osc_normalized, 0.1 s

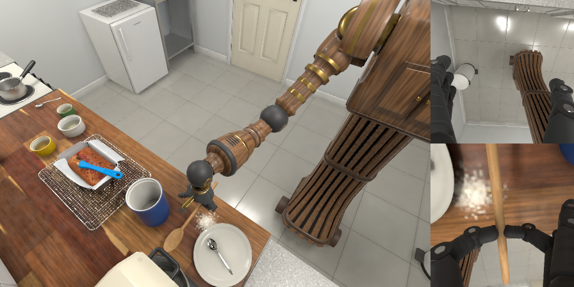R 640 -426 63, -2 -7 -100, 2 -100 7, 5, tips 0 -13 128, 23 85 143, 0 9 129, -23 79 145. L 435 369 398, 0 0 -100, 0 -100 0, 126, tips 0 76 145, 23 -74 147, 0 -74 147, -23 -74 147. Camera 875 -170 835, -50 -39 -78, -60 80 -2

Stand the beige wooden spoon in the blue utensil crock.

[-0.013, -0.022, 0.118, -0.164, 0.041, 0.032, 1.00, 0.000, 0.000, 0.000, 0.000, 0.000, 0.000, 0.000, 0.000, 0.000, 0.000, 0.000, 0.000, 0.000, 0.000, 0.000, 0.000, 0.000, 0.000, -1.00, 0.000, 0.000, 0.000, 0.000, 0.000, 0.000, 0.000, 0.000, 0.000, 0.000, 0.000, 0.000]
